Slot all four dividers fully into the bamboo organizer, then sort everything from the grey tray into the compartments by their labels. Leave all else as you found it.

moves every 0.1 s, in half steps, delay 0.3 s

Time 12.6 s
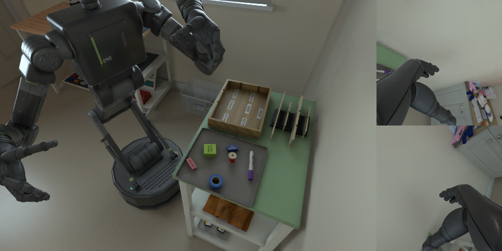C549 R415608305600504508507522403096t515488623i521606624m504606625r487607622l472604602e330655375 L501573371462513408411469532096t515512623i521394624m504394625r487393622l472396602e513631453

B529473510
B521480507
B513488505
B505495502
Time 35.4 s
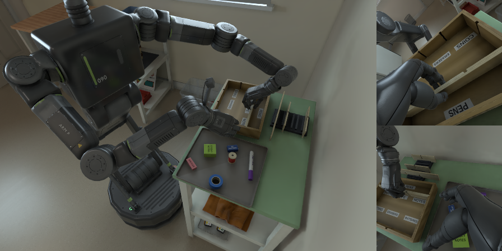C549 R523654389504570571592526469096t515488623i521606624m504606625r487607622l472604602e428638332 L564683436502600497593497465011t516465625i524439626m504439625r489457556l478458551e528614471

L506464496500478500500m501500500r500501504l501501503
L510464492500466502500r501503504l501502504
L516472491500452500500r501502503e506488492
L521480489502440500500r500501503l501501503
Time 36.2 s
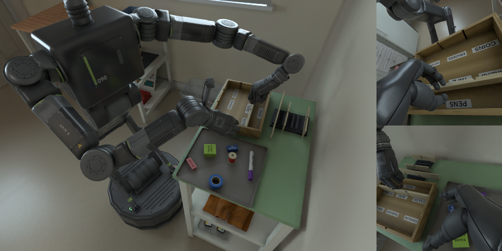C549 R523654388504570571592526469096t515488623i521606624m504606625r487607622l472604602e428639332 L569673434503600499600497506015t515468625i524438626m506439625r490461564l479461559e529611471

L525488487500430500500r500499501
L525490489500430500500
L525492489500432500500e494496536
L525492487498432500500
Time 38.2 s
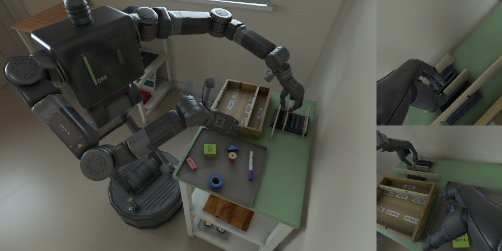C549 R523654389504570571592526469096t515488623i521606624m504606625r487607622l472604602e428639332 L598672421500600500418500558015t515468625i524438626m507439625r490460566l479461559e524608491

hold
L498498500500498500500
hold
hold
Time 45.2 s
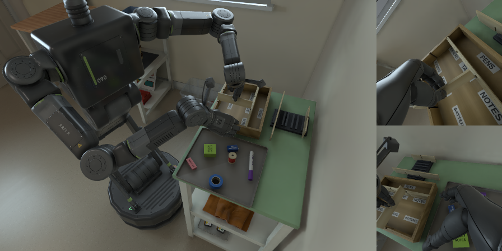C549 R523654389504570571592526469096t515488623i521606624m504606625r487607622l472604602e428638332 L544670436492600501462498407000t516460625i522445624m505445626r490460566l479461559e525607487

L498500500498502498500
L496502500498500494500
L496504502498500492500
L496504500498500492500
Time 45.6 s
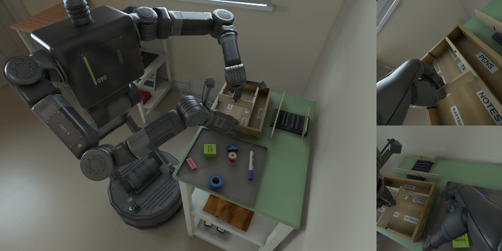C549 R523654389504570571592526469096t515488623i521606624m504606625r487607622l472604602e428638332 L544671436492600501462498407000t516460625i522445624m505445626r490460566l479461559e526607486

L496508500
L496510500498500498500
L496508500
hold
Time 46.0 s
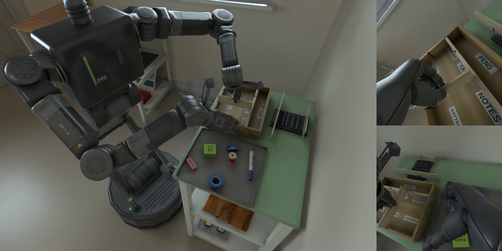C549 R523654389504570571592526469096t515488623i521606624m504606625r487607622l472604602e428638332 L544672436497600500462499408000t515460625i522445624m505445626r490460566l479461559e525608487

hold
L498498500
hold
L498498500502500502500t501485495i501501500m501507496r500500499
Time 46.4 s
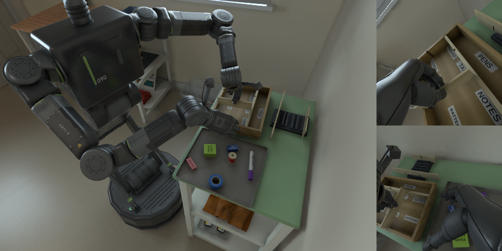C549 R523654389504570571592526469096t515488623i521606624m504606625r487607622l472604602e429638332 L543674436497600499462498408000t515460625i522445624m505445626r490460566l479461559e525608487

L500500498504500508500t503470486i500509497m500514492r500500497l500500498
L500502498504500510500t505460476i498516492m500520487l501500497
L500504498t505462477m500521487r500500497
L498510500i497518492m502521487r500500497l501499497
L498516500
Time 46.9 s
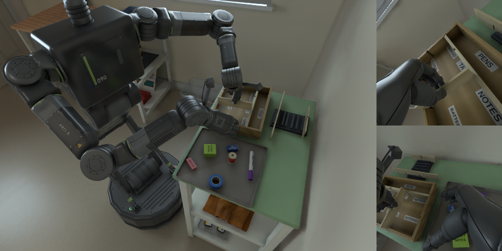C549 R523654389504570571592526469096t515488623i521606624m504606625r487607622l472604602e429638332 L544674436494600501462498407000t516458624i523444624m503445626r490460564l479461558e525609486

L498522500r500500497l500500498
L498526500t505463478l500500498
L498528502i502518491r499499497l500500498
L498526502
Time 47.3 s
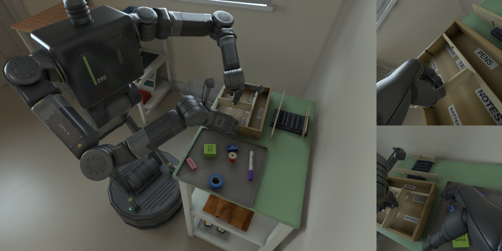C549 R523654389504570571592526469096t515488623i521606624m504606625r487607622l472604602e429638332 L544676436492600501462498408000t516458624i519444624m505445626r491460561l480460555e525609486

L498522502
L498516500i496516492r500499499l500499499
hold
L498506500
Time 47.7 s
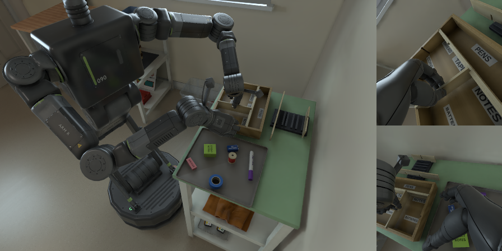C549 R523654388504570571592526469096t515488623i521606624m504606625r487607622l472604602e429638332 L544681436492600502462498408000t517458624i524445624m505445626r490459558l479460553e525611485

L496504500t503463478i498517492r500499499l500499499
L496500502
L496498502
hold
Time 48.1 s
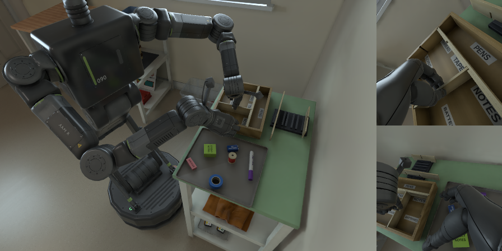C549 R523654389504570571592526469096t515488623i521606624m504606625r487607622l472604602e429638332 L544683436492600501462498408000t516458624i520444624m505445626r490458557l478459551e525612485

hold
Lt502471485i500515493m500516491r500499500
L496496500t500490496i501505498m500506497
Lt500501500i500499500m501500500r500501500
L496494500t501501500i500499500m502499500r500501500
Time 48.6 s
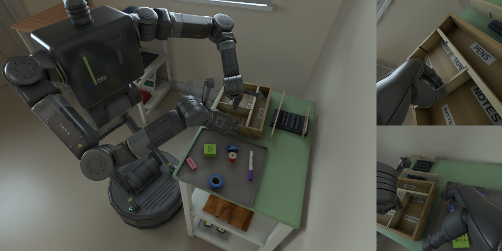C549 R523654389504570571592526469096t515488623i521606624m504606625r487607622l472604602e429638332 L544683436492600501462498408000t516458624i520444624m505445626r490458556l478459551e525612485

Lt500501500i499498500m501498500
L498494500t500501500i499498500m501498500
L498490500t500506499i500494500m501495499r500500501l500501501
L500484498t499508500i502494501r500502503l501502503
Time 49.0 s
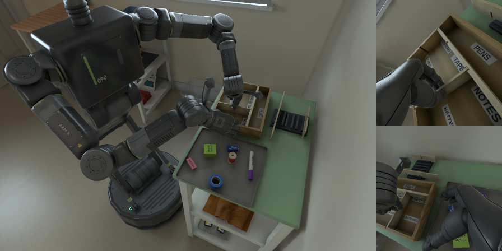C549 R523654389504570571592526469096t515488623i521606624m504606625r487607622l472604602e428638332 L544683436492600501462498408003t516461624i520442624m504443626r490458556l478459551e525612485

L506474496502504498500t499506500i503495501r500501506l501501505
L516466493502512498500i503499501m501499500l500501503
L537462486504526496500i502501500r500500503l500500502
L557462481504538494500i501503500r500500502l500500502e508476492
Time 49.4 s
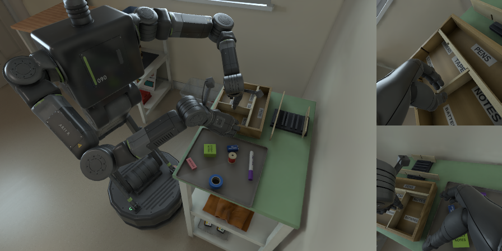C549 R523654389504570571592526469096t515488623i521606624m504606625r487607622l472604602e428638332 L544681436492600501462498408014t516467624i521436625m505438625r490459559l479460553e525611485

L577470472506552492500r500500502e508476490
L596476468506562490500l500500502e506480492
L604482465507568488500r500500502l500500502e502486500
L606486465505570486500e500488506
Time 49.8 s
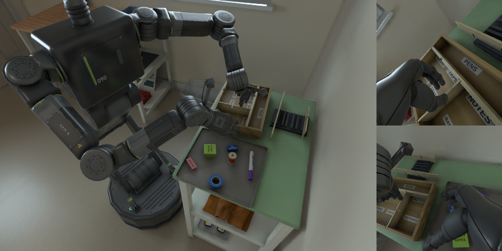C549 R523654388504570571592526469096t515488623i521606624m504606625r487607622l472604602e429639332 L554674433496600506443502418015t515468624i523437625m506438625r490460563l478461557e526608484

L606488465503570484500r500500502e500486508
L606492467501570484500l501500501
L606496467499570486500
L608502467497572486500
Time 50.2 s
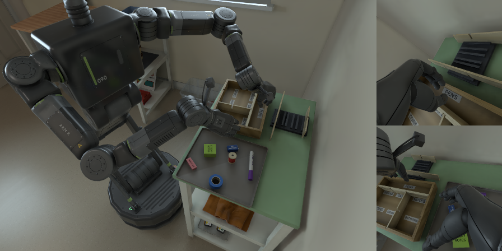C549 R523653389504570571592526469096t515488623i521606624m504606625r487607622l472604602e429638332 L576671426507599509412511454015t515468624i523438625m506438625r490460565l478461559e527605483

L606508469495570486500
L599510471493566488500
L583512474492556490500
L565514479494544490500e510506460
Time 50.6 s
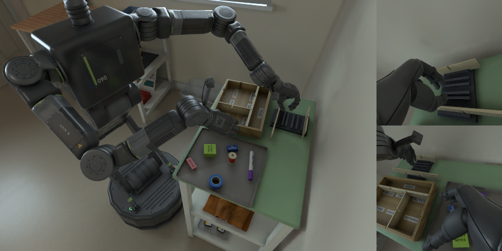C549 R523654389504570571592526469096t515488623i521606624m504606625r487607622l472604602e429639332 L599671419519598502402519501015t515468624i523438625m506438625r490459566l479461559e527604484

L543514488496530492500e508504466
L522508493496516496500
L506504498496506498500
hold
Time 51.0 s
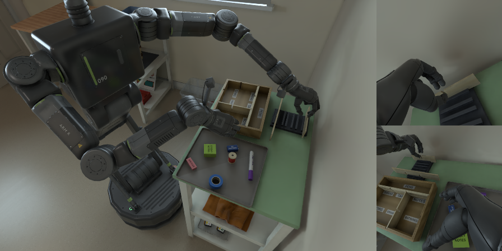C549 R523654389504570571592526469096t515488623i521606624m504606625r487607622l472604602e428639332 L616674414524597491410526536015t515468624i523438625m506438625r490459566l479461559e528605478

hold
L498498500
hold
hold
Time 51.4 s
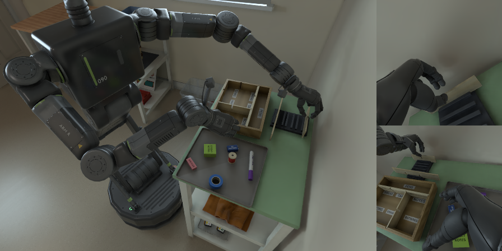C549 R523654389504570571592526469096t515488623i521606624m504606625r487607622l472604602e428639332 L618675413525596488412528540015t515468624i523438625m506438625r490459566l479461559e529606476

L496502500
L496506500
L494512500
L494518498
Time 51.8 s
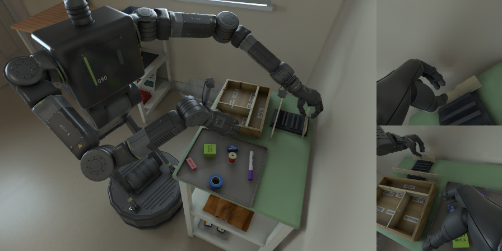C549 R523654388504570571592526469096t515488623i521606624m504606625r487607622l472604602e429639332 L618675413525596488412528540015t515468624i523438625m506438625r490459566l479461559e529606476

L496522498
L498520500
L496516500
L496512500
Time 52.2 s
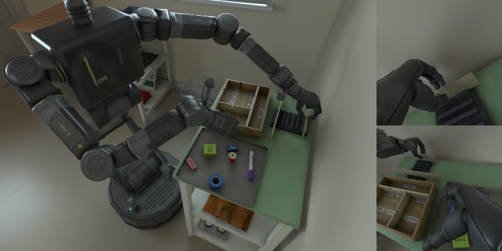C549 R523654389504570571592526469096t515488623i521606624m504606625r487607622l472604602e429639332 L618679413525596488412527540015t515468624i523438625m506438625r490459566l479461559e529608475

hold
hold
hold
Lt500494500i498505499m498504500
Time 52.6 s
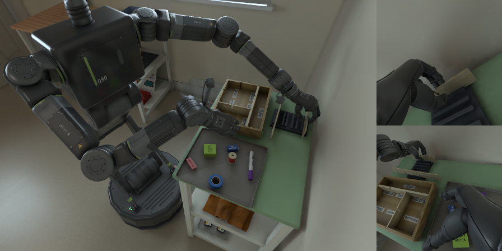C549 R523654389504570571592526469096t515488623i521606624m504606625r487607622l472604602e429639332 L618683413525596488412528540015t515468624i523438625m506438625r490459566l479461559e529610473

hold
Lt500493500i499505499
Lt501495499i499505498m499504500
Lt501496499i500505498
Lt501494499i499505499m500503500
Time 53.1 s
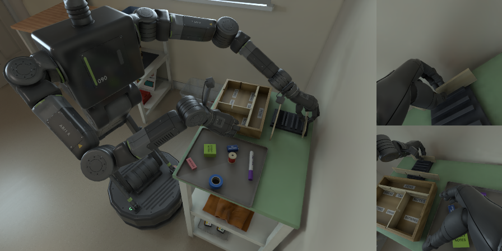C549 R523654389504570571592526469096t515488623i521606624m504606625r487607622l472604602e429639332 L618683413525596488412528540006t515463624i521443624m505441625r490459566l479461559e529611473

Lt500491498i500504499
Lt500489497m500502500
Lt501487496i500506498m500503499
Lt500487496m500505499
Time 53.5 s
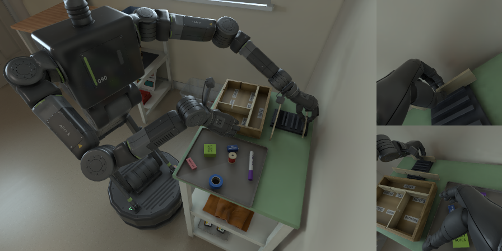C549 R523654389504570571592526469096t515488623i521606624m504606625r487607622l472604602e429639332 L618683413525596488412528540002t516461625i521445624m504444626r490459566l479461559e529611473

Lt500488496i499507497m500506497
hold
hold
hold
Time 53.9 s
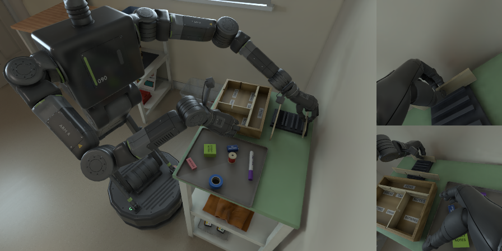C549 R523654389504570571592526469096t515488623i521606624m504606625r487607622l472604602e429639332 L618683413525596488412528540001t515460625i522444624m504444626r490459566l479461559e529610473

L494490500
L492482500502500502500
L492468504504500508500t499498498i500506498m501501499
L488456503507500514500t499497498m501502499
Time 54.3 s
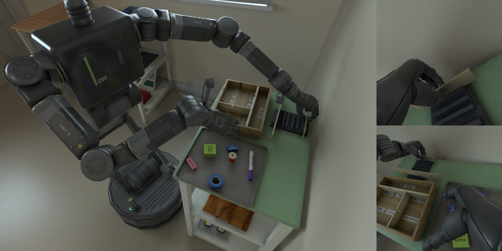C549 R523654389504570571592526469096t515488623i521606624m504606625r487607622l472604602e429639332 L618683413525596488412527540000t515460625i521444624m503445626r490459566l479461559e529610473

L486448505511498523500t499496497i500506498
L482446505515500529500t500492496i499507497m501504499
L484452503513500527500t500488496
L486464499509502520500i499507497m500505499e505478480
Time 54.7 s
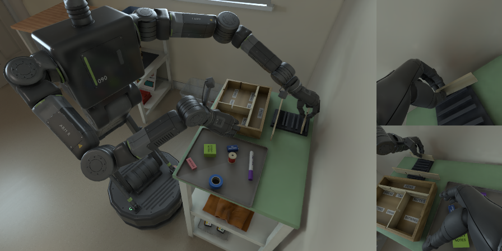C549 R523654389504570571592526469096t515488623i521606624m504606625r487607622l472604602e429639332 L616676413518598492411520540002t514462624i521447623m504445625r490459566l479461559e529606474

L490480500505500512500
hold
hold
hold
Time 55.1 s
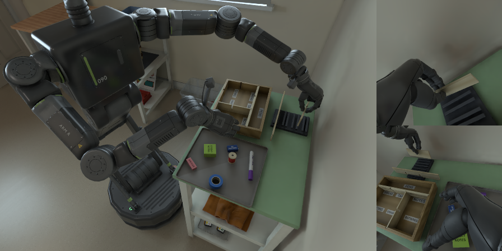C549 R523654388504570571592526469096t515488623i521606624m504606625r487607622l472604602e428639332 L613668414500600500409500541001t514462624i521448623m504445626r490459566l479461559e531599471

L488494507500494500500
L475494515502484500500
L459492528502470498500
L444490537502458498500
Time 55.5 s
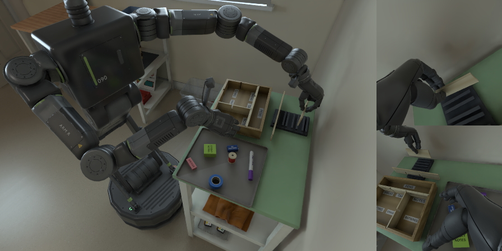C549 R523654389504570571592526469096t515488623i521606624m504606625r487607622l472604602e428639332 L612668415500600500408500539001t514462624i521448623m504446626r490459566l479461559e530598472

L432490549504444498500
L423490553504436496500
L417490556504432496500e488486537
L417490558504432498500
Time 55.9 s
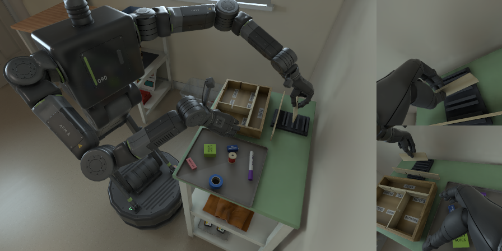C549 R523654389504570571592526469096t515488623i521606624m504606625r487607622l472604602e428639332 L604667421500600502402500518001t514462624i521448623m504446626r490459566l479461559e529595480

L417494560506432500500
L419498558506432502500
L417500560508432502500
L417500560508432504500
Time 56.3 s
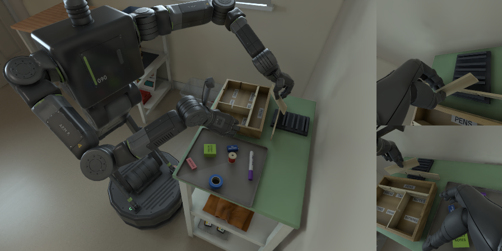C549 R523654388504570571592526469096t515488623i521606624m504606625r487607622l472604602e428639332 L588665433502600505405503470001t514462624i521448623m504446626r490459566l479461559e526593489

L417502560506432504500e496504510
L417506558506432504500e496504510
L421508554506436504500e493502516
L430510551504442506500
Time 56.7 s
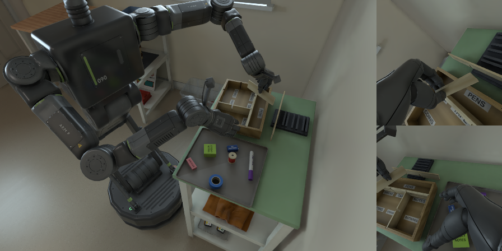C549 R523654389504570571592526469096t515488623i521606624m504606625r487607622l472604602e428638332 L569666447497600509434505425001t514462624i521448623m504446626r490459566l479461559e524594493

L444510539504454506500
L461512528504468504500
L477510515502482502500
L488506505500492502500
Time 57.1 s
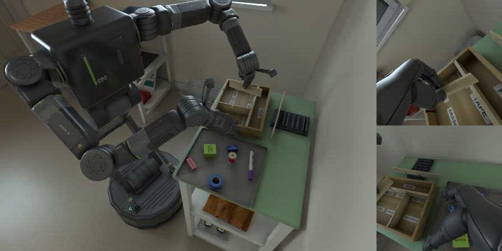C549 R523654389504570571592526469096t515488623i521606624m504606625r487607622l472604602e429639332 L557668457492599509465506406001t514462624i521448623m504446626r490459566l479461559e523594495

hold
hold
hold
L498500500
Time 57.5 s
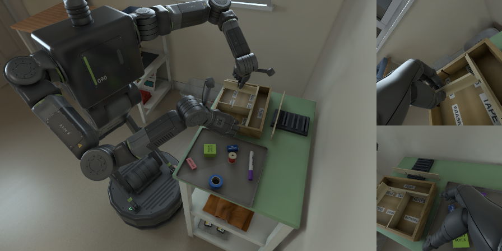C549 R523654389504570571592526469096t515488623i521606624m504606625r487607622l472604602e429639332 L552670459490599509476506403001t514462624i521448623m504446626r490459566l479461559e522595497

L498502500502500500500
L498504500
L498506498502500502500
L500504498
L502502498500500500500
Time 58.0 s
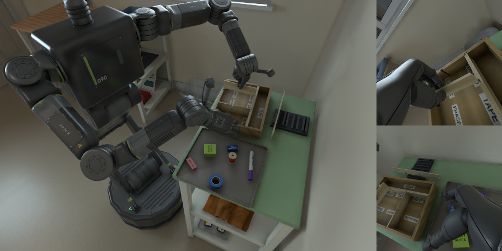C549 R523654389504570571592526469096t515488623i521606624m504606625r487607622l472604602e429639332 L553671459489599510476507403001t514462624i521448623m504446626r490459566l479461559e523596496

L500500500498500496500
L496502500496500494500
L494502502496500492500
L494504502498500492500
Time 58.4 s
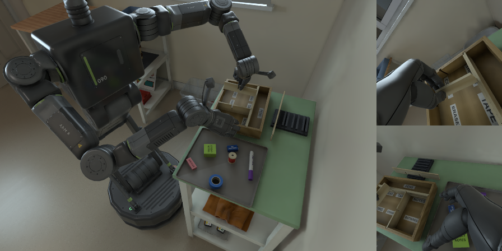C549 R523654388504570571592526469096t515488623i521606624m504606625r487607622l472604602e429639332 L553672459489599510476507403001t514462624i521448623m504446626r490459566l479461559e523596495

L494508502
L496510500498500498500
hold
L498500500
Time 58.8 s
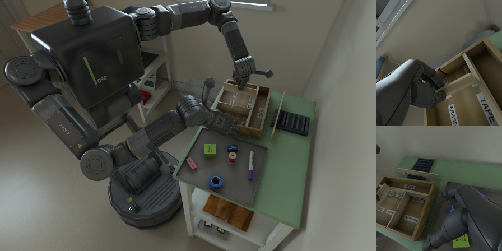C549 R523654389504570571592526469096t515488623i521606624m504606625r487607622l472604602e429639332 L553673459494599508476506403001t514462624i521448623m504446626r490459566l479461559e522596497

hold
hold
hold
hold
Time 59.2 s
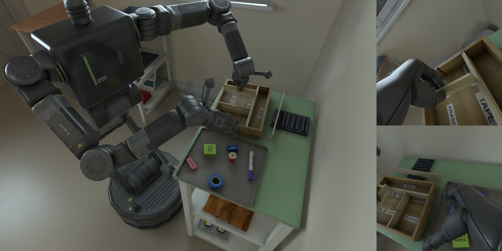C549 R523654389504570571592526469096t515488623i521606624m504606625r487607622l472604602e429639332 L553675459494600507476506403001t514462624i521448623m504446626r490459566l479461559e522597497

L498500500
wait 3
L498500498502500502500t503486495i502499500m501508495r500500498l500500499
L498502498t505472487i500506497m501515491r500500497l500500497
L498504500t507461478i499513493m500520487
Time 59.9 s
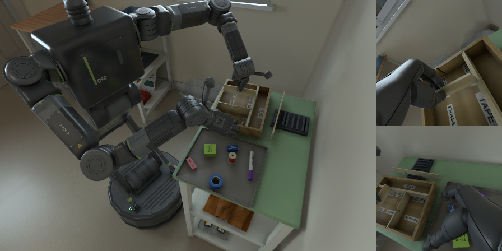C549 R523654389504570571592526469096t515488623i521606624m504606625r487607622l472604602e429639332 L553675459494600507476506403001t514462624i521448623m504446626r490459566l479461559e522597497

L498508500t506463479i498514493r500500497l501500497
L498512500500500500500m500521487r499500497
L498518500l500500498
L498522500r500500497l500500498
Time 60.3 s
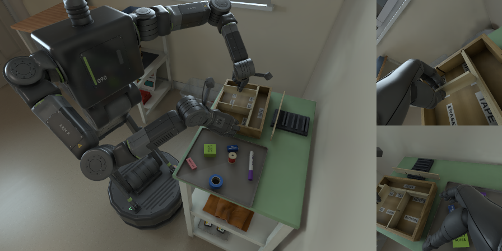C549 R523654389504570571592526469096t515488623i521606624m504606625r487607622l472604602e429639332 L552676459493599508476506403000t515460623i523447623m505445626r491460564l479461557e523597496

L498526500
L498526500i497514493r500499497l500499498
L498522500
L498516500
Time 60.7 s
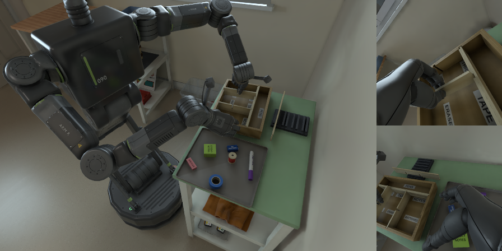C549 R523654389504570571592526469096t515488623i521606624m504606625r487607622l472604602e429639332 L552680459493599508476506403000t515460623i523447623m507445626r490460560l479460554e523598495

L498508502i501515493r500499498l500499498
hold
hold
L498502500r499499499
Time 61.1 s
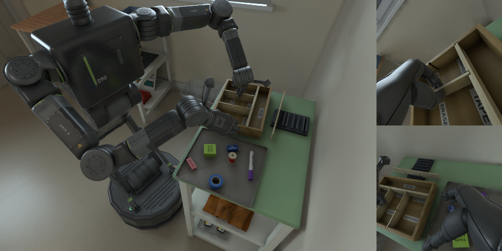C549 R523654389504570571592526469096t515488623i521606624m504606625r487607622l472604602e429639332 L553684459493599508476506403000t514460623i518447623m506446625r490459558l478459552e524600493

L498500500
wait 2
L498498500t503480492i500508497m499511495
Lt499500500i500501500m500501500
L498498500t500501500i500499500m500499500
L498496500t500501500i500498500m500499500
Lt500501499m500498499
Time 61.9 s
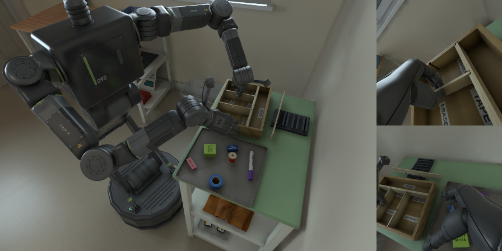C549 R523654389504570571592526469096t515488623i521606624m504606625r487607622l472604602e429639332 L553684459493599508476506403000t514461624i520446623m507445626r489458556l478459551e524600493

L496494500t500502499i499497500m500498499
L496490500t500503499i499496500m500497499
L498484500t500502500i500498500
L500476498500504500500t501503501i502497501m500496500r500500503l500501504e500486502
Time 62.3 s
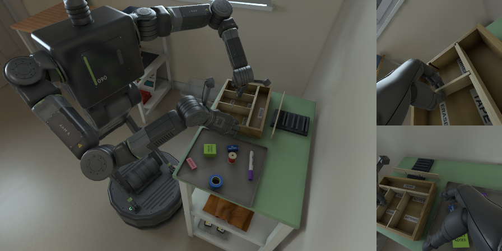C549 R523654389504570571592526469096t515488623i521606624m504606625r487607622l472604602e429639332 L553684459493599508476506403004t514463623i520445623m507443626r489458556l478459551e524600494

L504468494500508500500r500501504l500501503
L513460487498518500500t501502501i502498502r501502507l501502506
L521460477498532498500i502498501r500500504l500500503
L532468467498546498500i502499501m499500500r500500503l500500503
